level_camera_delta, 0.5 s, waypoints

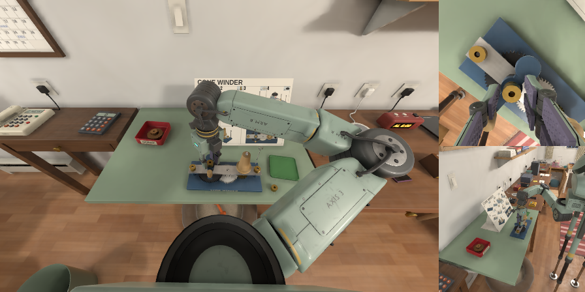R -35 434 306, 0 100 0, 76 0 65, 33. Base. Head 1 49. Camera 544, 0 75 66, 100 0 0

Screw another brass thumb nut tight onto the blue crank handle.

R500500500500366499500 E500500
